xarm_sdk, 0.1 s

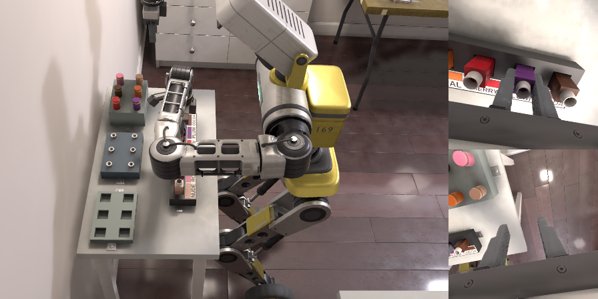R 424 -343 205, 0 0 -100, 0 -100 0, 40. L 325 -67 57, 0 0 -100, 1 -100 0, 23. Base. Camera 301 938 1153, -8 -64 -76, -100 3 8
right.set_servo_cartesian([423.6, -342.6, 204.7, 180.0, 0.0, 0.0])
right.set_gripper_position(311)
left.set_servo_cartesian([324.6, -67.0, 57.2, -180.0, 0.0, 0.3])
left.set_gripper_position(178)
base.move(0.0, 0.0, 0.0)

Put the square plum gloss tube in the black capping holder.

right.set_servo_cartesian([423.6, -342.5, 204.7, 179.9, -0.1, 0.0])
left.set_servo_cartesian([324.6, -67.0, 57.2, -179.9, 0.0, 0.3])
left.set_gripper_position(293)
